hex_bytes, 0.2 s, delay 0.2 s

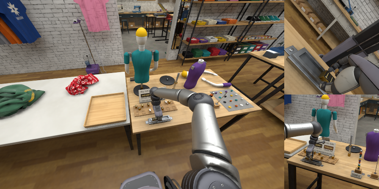R 120 618 362, 4 100 0, 18 0 -98, 17, tips 13 19 105, 13 61 106, 5 36 61, -9 34 54. Camera 660, 0 72 70, 100 0 0

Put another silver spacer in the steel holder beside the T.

7C77B77A27D983FB40C85800800800800800800800800800800800800
